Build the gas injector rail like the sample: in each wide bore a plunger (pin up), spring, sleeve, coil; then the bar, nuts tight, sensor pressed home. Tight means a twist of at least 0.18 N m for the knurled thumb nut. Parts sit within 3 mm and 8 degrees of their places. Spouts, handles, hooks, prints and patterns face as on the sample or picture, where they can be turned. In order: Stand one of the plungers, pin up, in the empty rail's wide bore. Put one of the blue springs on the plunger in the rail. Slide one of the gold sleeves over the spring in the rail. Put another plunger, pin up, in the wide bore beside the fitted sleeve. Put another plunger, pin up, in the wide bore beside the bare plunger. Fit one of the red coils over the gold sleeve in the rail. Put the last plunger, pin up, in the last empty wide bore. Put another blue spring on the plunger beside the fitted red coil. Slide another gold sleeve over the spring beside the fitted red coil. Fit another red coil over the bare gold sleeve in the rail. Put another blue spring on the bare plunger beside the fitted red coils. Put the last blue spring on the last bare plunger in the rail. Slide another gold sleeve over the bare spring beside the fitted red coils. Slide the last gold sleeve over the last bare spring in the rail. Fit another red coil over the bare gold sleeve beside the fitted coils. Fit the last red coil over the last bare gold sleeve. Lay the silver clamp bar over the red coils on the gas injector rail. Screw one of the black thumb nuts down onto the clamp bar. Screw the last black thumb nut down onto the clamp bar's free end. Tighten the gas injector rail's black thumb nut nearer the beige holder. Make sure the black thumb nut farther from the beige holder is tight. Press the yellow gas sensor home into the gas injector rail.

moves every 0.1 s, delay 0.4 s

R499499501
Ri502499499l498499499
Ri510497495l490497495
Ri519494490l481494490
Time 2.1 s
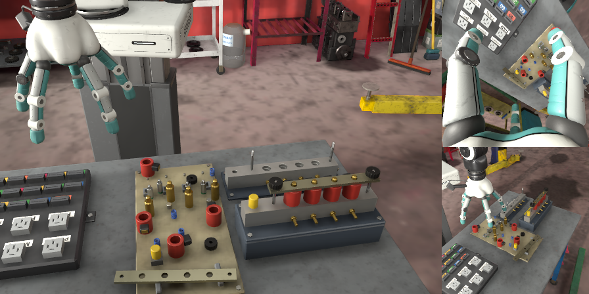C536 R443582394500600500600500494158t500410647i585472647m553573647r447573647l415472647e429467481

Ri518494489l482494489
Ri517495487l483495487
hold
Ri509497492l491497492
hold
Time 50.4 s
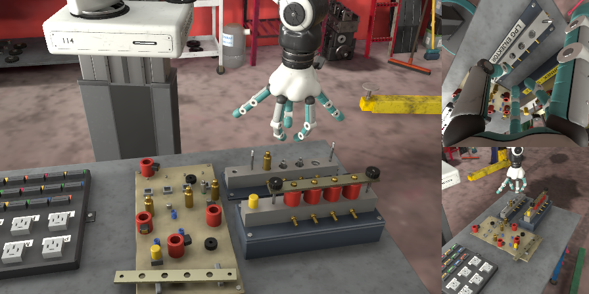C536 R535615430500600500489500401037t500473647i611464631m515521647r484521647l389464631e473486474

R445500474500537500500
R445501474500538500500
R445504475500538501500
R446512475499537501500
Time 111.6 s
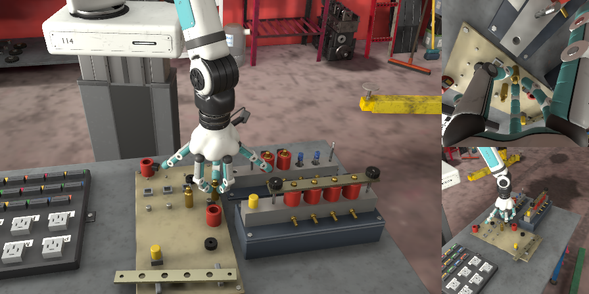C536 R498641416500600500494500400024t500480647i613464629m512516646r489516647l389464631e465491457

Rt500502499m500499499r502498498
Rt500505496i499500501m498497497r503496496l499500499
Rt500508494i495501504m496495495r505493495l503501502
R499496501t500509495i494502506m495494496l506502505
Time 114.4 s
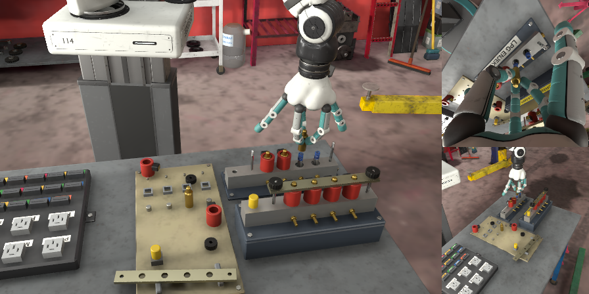C536 R546624436499600500504500400014t500486646i595469643m509513646r492512647l405469643e481492474

R500505500
R499505501
R499506501
R499508501
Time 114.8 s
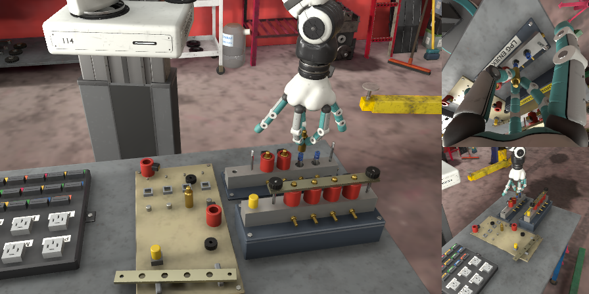C536 R546624436499600500504500400014t500486646i594469643m509513646r491512647l405469643e481493474

R499509501
R499508501
R499507501
R499507501
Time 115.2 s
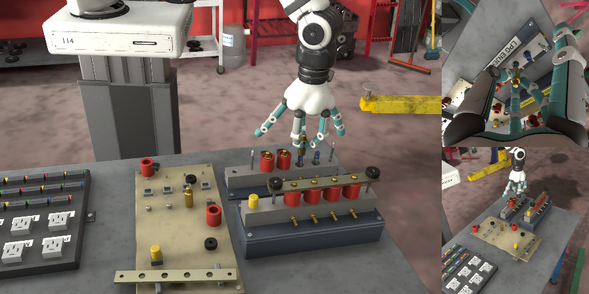C536 R546627436500600500504500400014t500486646i593469644m509513646r491512647l405469643e482494473

R499506500
R499506500
R499505501
R499504501t500504498r503497498l496499497
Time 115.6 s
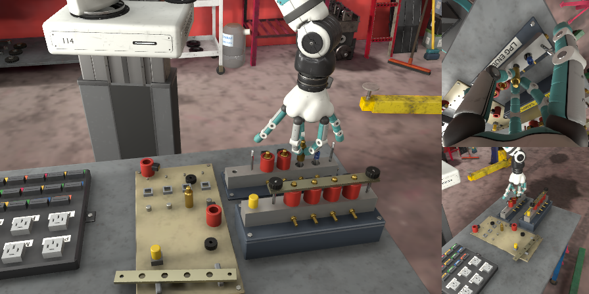C536 R546631436499600500504500400014t500486646i593469644m509513646r491512647l405469643e484496472

R499503501t500501499m499499499r501499499l498500499
R499502501t500499500m500501500r499500500l499500500
Rr499501500
Rm501501500
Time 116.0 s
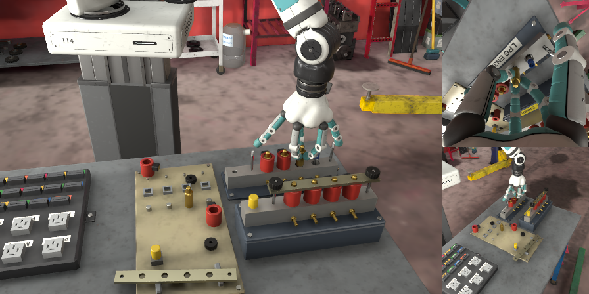C536 R546634436499600500504500400014t500486646i593469644m509513646r491512647l405469643e485498472

Rt500499500m501501500r500501500
Rt500497500i504499498m502503500r498503500l497499498
Rt500496500r498503500
Ri509497494m501501500r498503500l492497494
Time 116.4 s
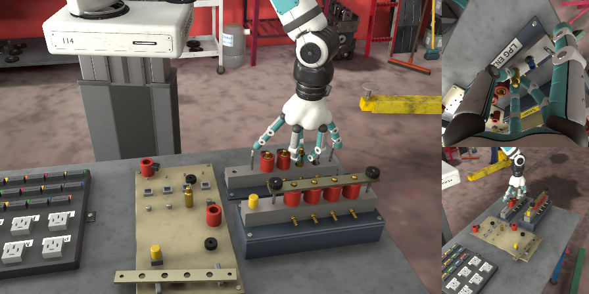C536 R546636436499600500504500400016t500484647i593469644m509514646r490512647l405469643e486499472

Ri510497493l491497493
R499497500i510497493l489496491
R499493500i510497492l491497492
R499484501i507498494l493498494
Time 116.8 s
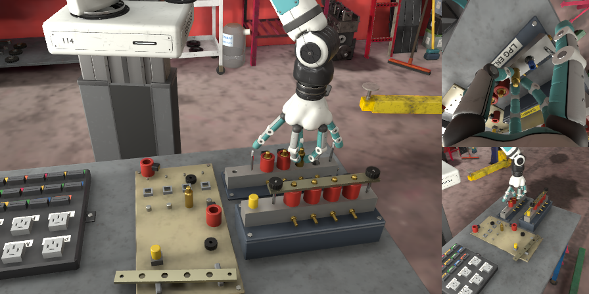C536 R546636436500600500504500400022t500481647i596469642m511516646r489515647l403468642e485499472

R498475501i505498496
R492469499
R484467495500501500500
R471473490
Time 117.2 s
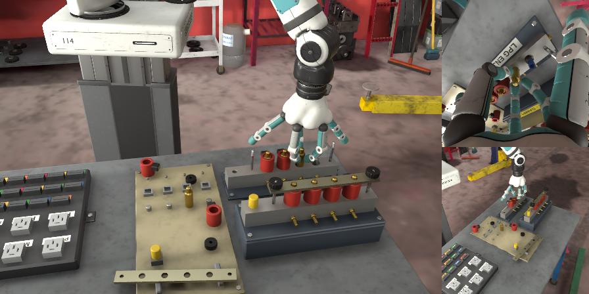C536 R546634436500600500504500400024t500480647i608465634m511516646r488516647l391465633e485498472

R459482485500501500500i501500499
R451491481500502500500
R447496480
R446499480500501500500
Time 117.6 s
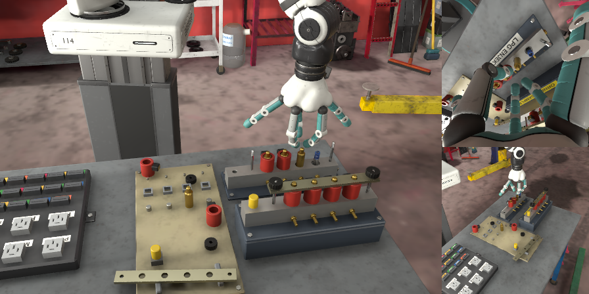C536 R544623435500600500504500400024t500480647i612463630m511516646r488516647l387463629e479491474

R446500480500502500500
R446504480
R446510481500501501500
R448520481500502501500
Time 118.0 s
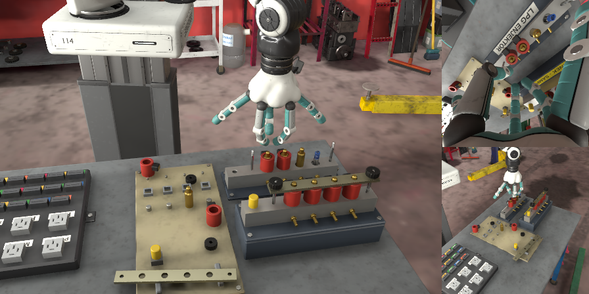C536 R527618428500600500502500400024t500480647i613463629m511516646r488516647l387464629e467483472

R452528482
R463530487
R475528492499501500500
R486519496
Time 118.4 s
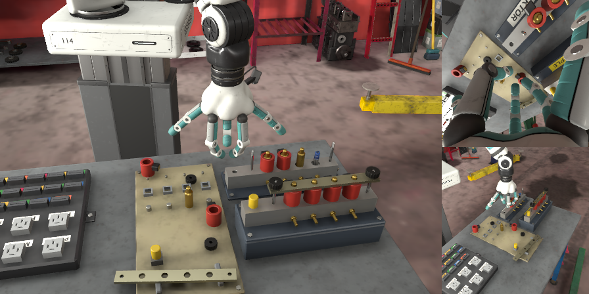C536 R501620417501600501500501400024t500480647i613463629m511516646r488516647l387464629e458480468

R494509500
R498503501
hold
hold
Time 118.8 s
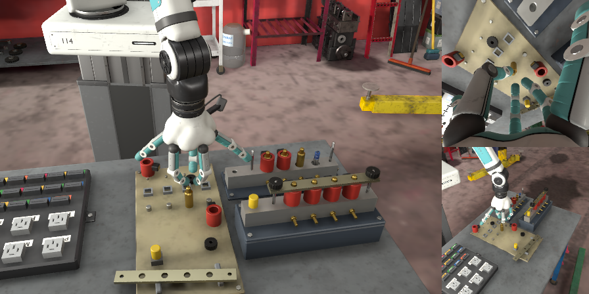C536 R486633411501600501498501400024t500480647i613463629m511516646r488516647l387464629e455485458

hold
R500504501
R500510501
R500512501
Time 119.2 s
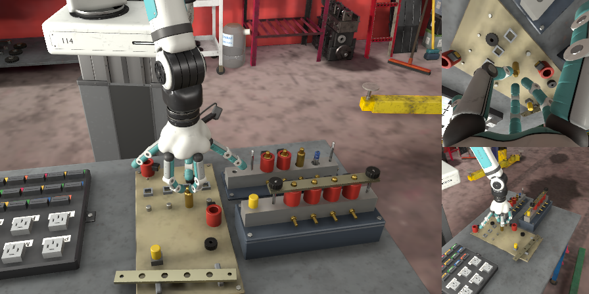C536 R484636410501600500497500400024t500480647i613463629m511516646r488516647l387464629e455486457

R499510501500499501500
R499508501
R499507501500500500500t500502500m500499500r502498499
R499504501t500505500m498496500r504495499
R499502501t500505500r503496500
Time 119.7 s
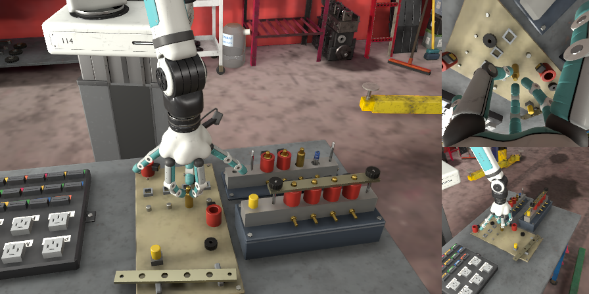C536 R484638410500600500497500400024t500480647i613463629m511516646r488516647l387464629e457489455

R499501501t500505500m497496500r503496500
Rt500505500m497496500r503496500
Rt500502499m499499499r501498499
Rt500505497i498501502m497497497r503496497l502501502
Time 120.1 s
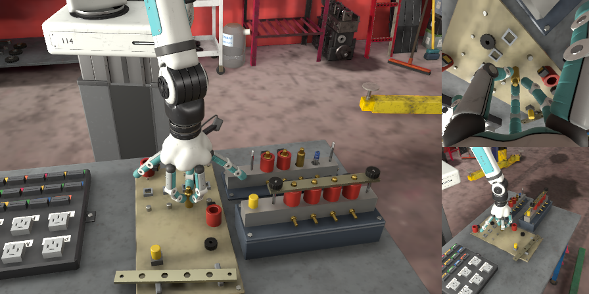C536 R484642410500600500498500400021t500482647i613463629m511515646r489515646l387464629e458491453

Rt500508494i495502505m496494495r504494495l506502505
R500497501t500509495i494502505m495494496l506502505
R500492501t500508495i494502505r504494496l506502505
R500481501i494502505l506502505
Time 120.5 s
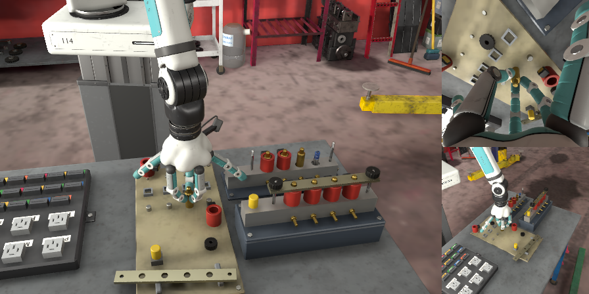C536 R484643410500600500498500400015t500485647i613463629m510513647r491512647l387464629e458491453

R501470502i494502505l506502505
R510460505i494502504l506502504
R522456509i494502504r505494496l506502504
R537457515i494502504m496494496l505502503
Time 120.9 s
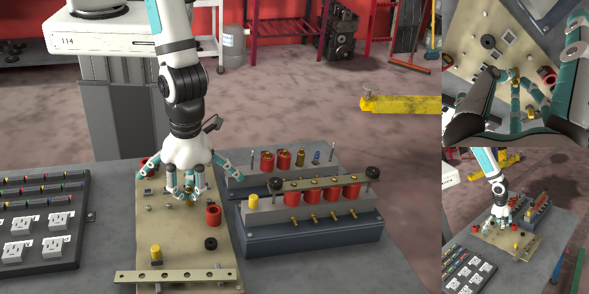C536 R485641410500600500498500400013t500486646i606466635m509512646r491512646l394466635e458490453

R548461519i493502504l506502503
R555470521
R557480521l505501503
R557491521i497501501l505501502
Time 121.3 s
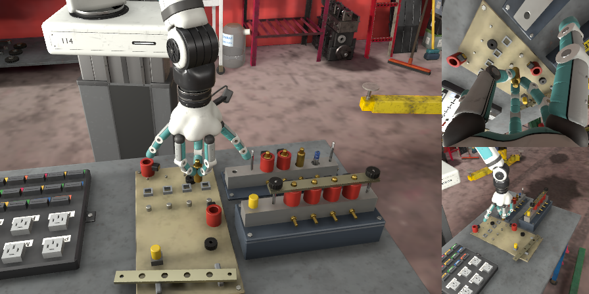C536 R491624413500600500498500400013t500486646i599468640m509512646r491512646l401468640e455482463

R556497522
R556499522t500507496i497501501
R556500521
R555504521
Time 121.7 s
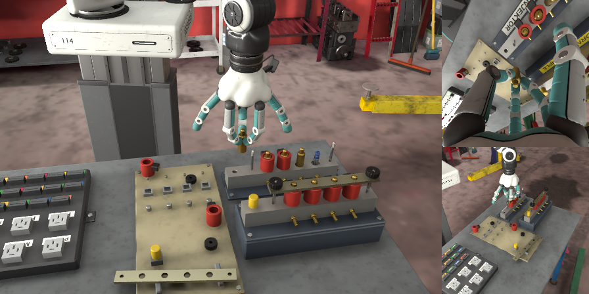C536 R515613422499600500498500400013t500486646i593470643m509512646r492512646l407470644e460479472

R552510520500501499500
R541518516
R528523512
R513519506
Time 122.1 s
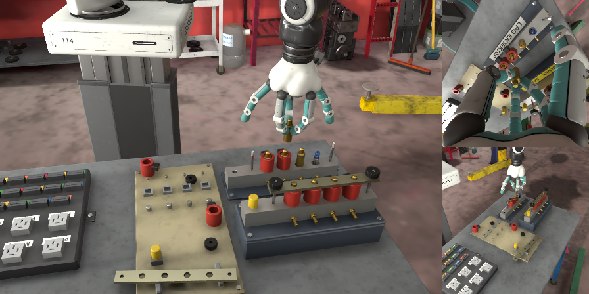C536 R539614431499600500498500400013t500486646i590471645m509512646r492512646l411471645e472485474

R504511502
R499504500
hold
hold
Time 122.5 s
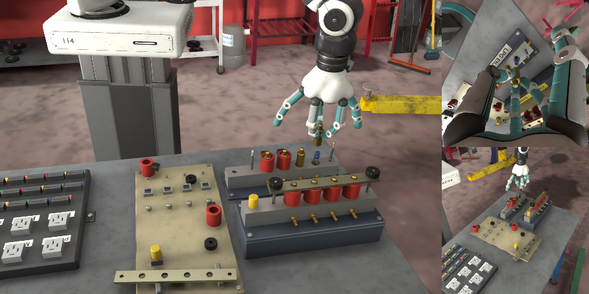C536 R556622437499600500497500400013t500486646i590471645m509512646r492512646l411471645e484495475

hold
R499501501
R499504501
R498505501
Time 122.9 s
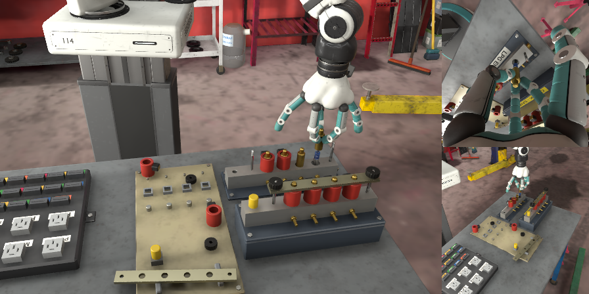C536 R556624437500600500497500400013t500486646i590471645m509512646r492512646l411471645e486497475

R498504501
R499506501
R499508501
R499508501
R499508500
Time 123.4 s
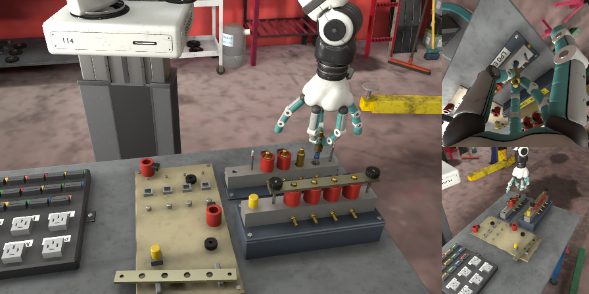C536 R556626437500600500497500400013t500486646i590471645m509512646r492512646l411471645e486498475

R499508500
R499507501
R499506501
R499505501
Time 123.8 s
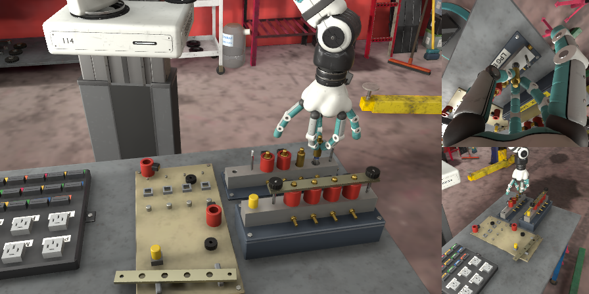C536 R556629438500600500497500400013t500486646i590471645m509512646r492512646l411471645e487499474

R499505501
R499504501t500506497m497496497r503496497
R499503501t500502499m499499499r501499499
R499502500t500499500m500501500r500501500
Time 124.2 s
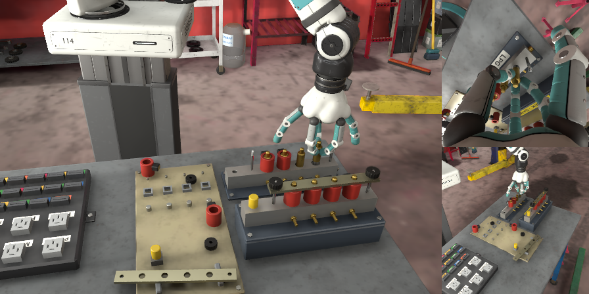C536 R556633437500600500497500400013t500486646i590471645m509512646r492512646l411471645e489502473

hold
Rt500499500m501500500r499500500
Rm501501500r499501500
Rt500497500i502499499m502502500r498503500l498500499
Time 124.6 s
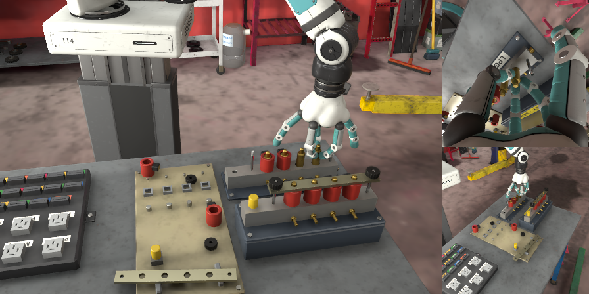C536 R556635438500600500497500400014t500486646i590471645m509513646r491512646l411471645e489503473

R499499501
Ri507498496m501501500l492498496
Rt500498500i514496492m500501500r499501500l486495492
R499496501i516495490l485495490
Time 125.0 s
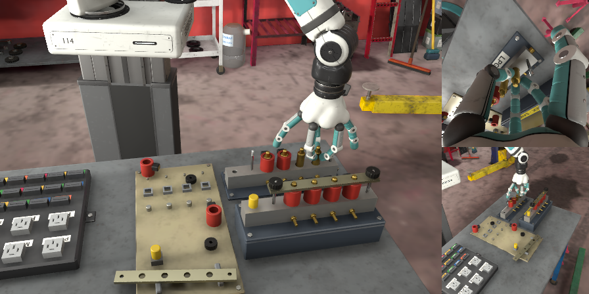C536 R556635437500600500497500400017t500484646i590471645m510514646r490513646l411471645e490503473

R498491501t500498500i513495491m501502500r499501500l486495490
R496481499t500495500i509497493m503504500r497504500
R491472496500499500500t500492500i505498495m505507500r495507500l494498495
R478466488500498500500t500490500i503499497m506509500r494509500
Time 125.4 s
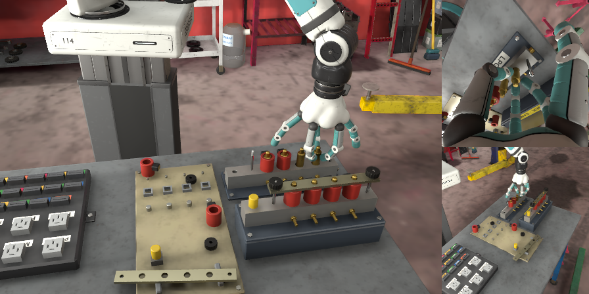C536 R556635437500600500497500400023t500481646i597469641m512515646r489516646l403469641e490503473

R465467481500498500500t500492500r495507500
R455476474500498500500
R450486470500497500500l499500499
R448494469500496500500
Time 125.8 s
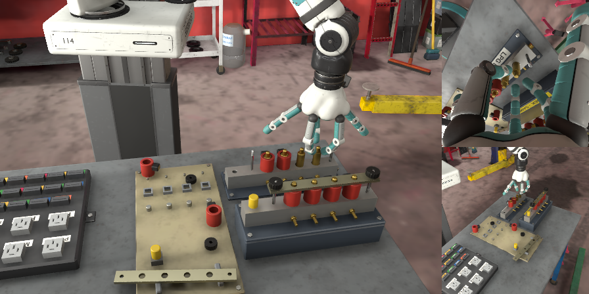C536 R554628436500600500497500400032t500475646i611464631m514519646r486519646l389464631e486498474

R447497469500497501500
R447499469500497501500
R448500469500497500500
R449505470500497500500
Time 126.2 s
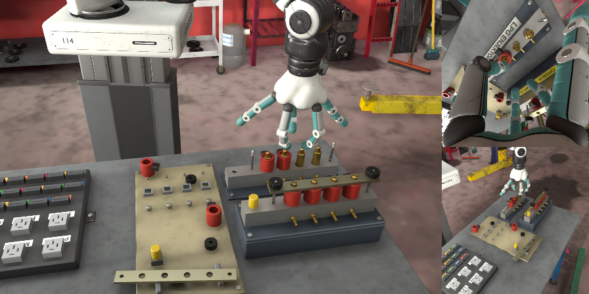C536 R537618426501600500501500400048t500468646i610464632m518526646r482526646l388464630e474488471

R452511472499497501500
R461523478499497501500
R473532485
R486535493
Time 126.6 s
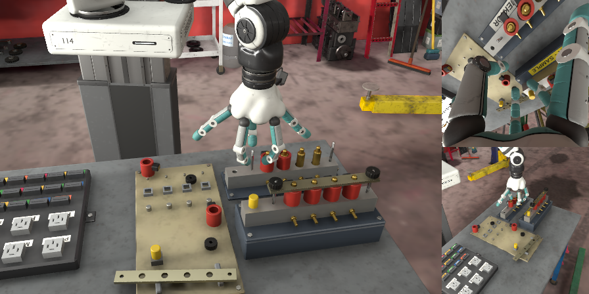C536 R515618412501600501506501400048t500468646i610464632m518526646r481526646l387464629e464485465

R494531498
R498521501
R499510501
R500503501
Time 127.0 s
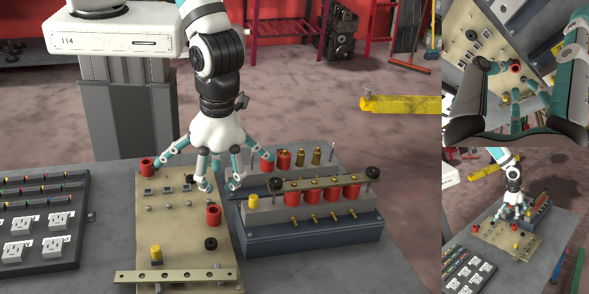C536 R499627401500600501510501401048t500468646i610464632m518526646r481526646l387464629e459488457

hold
hold
hold
R499504502
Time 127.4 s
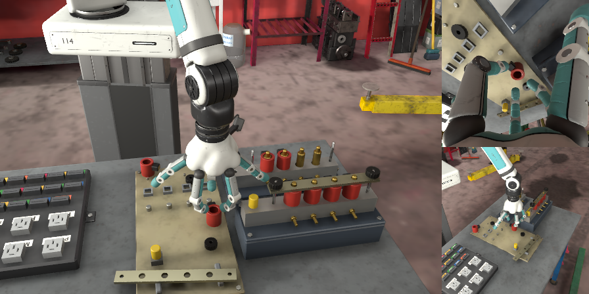C536 R497637400500600500510500401048t500468646i610464632m518526646r481526646l387464629e462494452

R499510502500501500500
R499512501500502500500
R499510501
R499508501
R499506501t500501500i503499497r500499500
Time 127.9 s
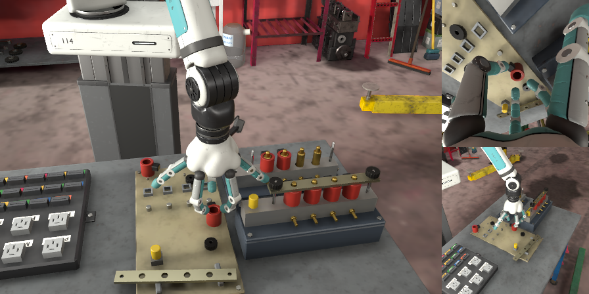C536 R498638401500600500510500400048t500468646i610464632m518526646r481526646l387464629e462494452

R499505501t500505500m498497500r502496500
R499503501
Rt500505500r503497500
Rt500505500m498497500r503497500
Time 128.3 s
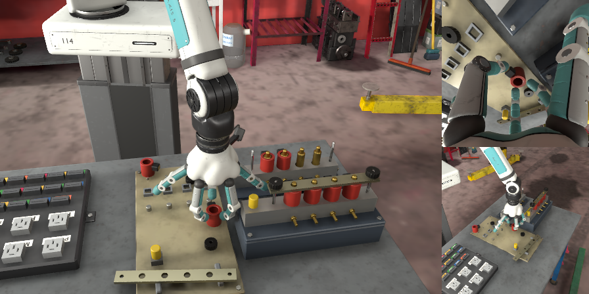C536 R498643401500600500508500400048t500468646i610464632m518526646r481526646l387464629e464497450

Rt500501500m500499500r501500500
Rt500503498i502500498m498497498r502497498l502500502
Rt500507496i499501501m496494497r504494497l505501504
R499497501t500508496i495502504m495494497l506502505
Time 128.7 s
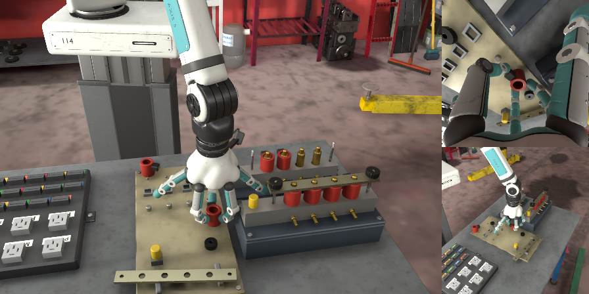C536 R497645401500600500508500400041t500472647i610464632m517524646r483523646l387464629e464499449

R499492501i494502505r504494497l506502505
R499483501i495501504l506502505
R499474501l506502505
R501465503i498500501l506502504
